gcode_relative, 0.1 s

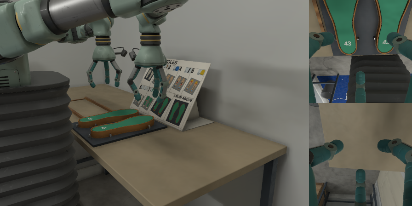R 419 -218 1000, -1 0 -100, 93 -36 0, 60, tips 0 -38 146, 33 19 146, -33 19 147. L 399 111 992, 1 -1 -100, 54 -84 1, 89, tips 0 53 146, 45 -26 147, -46 -26 147. Base. Camera 42 -866 1176, 50 83 -26, 86 -52 -1

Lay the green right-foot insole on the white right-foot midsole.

T1 G91 G1 X0.0 Y0.0 Z0.0 A0.0 B0.0 C0.0 S60.3
T2 G91 G1 X0.0 Y0.0 Z0.0 A0.0 B0.0 C0.0 S89.4
